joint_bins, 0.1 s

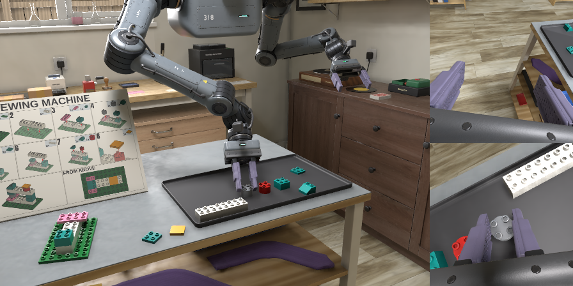R joints 58 34 -101 94 -32 -68 -40, 536 -177 34, 66 -22 -72, -32 -95 0, 30. L joints -43 9 55 135 -66 -6 -146, 295 395 202, 82 -27 -51, -34 -94 -5, 94. Torso joints 656. Base. Camera 1356 -631 471, -86 39 -32, 42 91 -3

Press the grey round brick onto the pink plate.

126 130 135 132 121 126 129 1 128 128 128 128 128 128 128 255 128 128 128 128
